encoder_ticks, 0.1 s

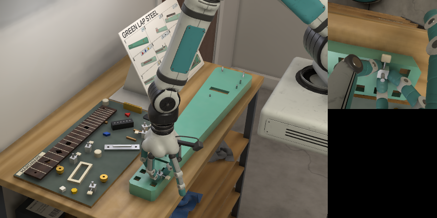R joints -35 40 122 -5 18 -6, 406 231 56, 1 -3 -100, 69 72 -1, 15, tips 0 -16 146, 90 -30 145, 9 12 147, -9 12 147, -89 -29 145. Torso joints 811. Base. Camera -56 1243 976, 35 -77 -54, -90 -44 4
1654,2506,3440,1986,2250,1977,15,0,-16,146,90,-30,145,9,12,147,-9,12,147,-89,-29,145,811,0,0,2048

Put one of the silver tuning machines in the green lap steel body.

1654,2507,3440,1986,2249,1977,16,0,-16,146,91,-29,145,9,13,147,-9,13,147,-89,-29,145,811,0,0,2048
